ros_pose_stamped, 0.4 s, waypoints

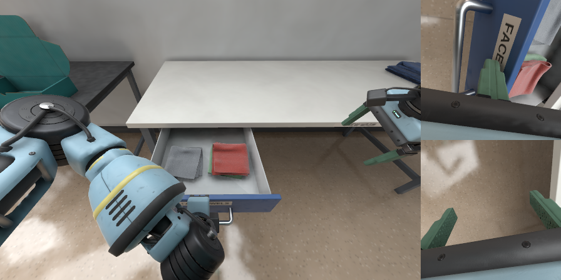R 495 -390 913, 26 1 -97, 96 2 26, 109. L 383 27 744, 60 1 -80, 80 1 60, 0. Base. Head 0 46. Camera 232 0 1183, 70 0 -72, 0 -100 0
right_pose: {position: {x: 0.4953, y: -0.3901, z: 0.9132}, orientation: {x: 0.693, y: 0.708, z: 0.095, w: 0.091}}
right_gripper: {position: 0.1092}
left_pose: {position: {x: 0.3829, y: 0.0266, z: 0.7440}, orientation: {x: 0.668, y: 0.674, z: 0.225, w: 0.223}}
left_gripper: {position: 0.0000}
base: {forward: 0.0000, left: 0.0000, turn_left: 0.000}
head: {pan: 0.001, tilt: 0.798}

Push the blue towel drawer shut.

right_pose: {position: {x: 0.4955, y: -0.3902, z: 0.9130}, orientation: {x: 0.693, y: 0.708, z: 0.095, w: 0.091}}
left_pose: {position: {x: 0.4172, y: 0.0268, z: 0.7447}, orientation: {x: 0.670, y: 0.679, z: 0.214, w: 0.211}}
base: {forward: 0.0004, left: 0.0000, turn_left: 0.000}
head: {pan: 0.001, tilt: 0.799}
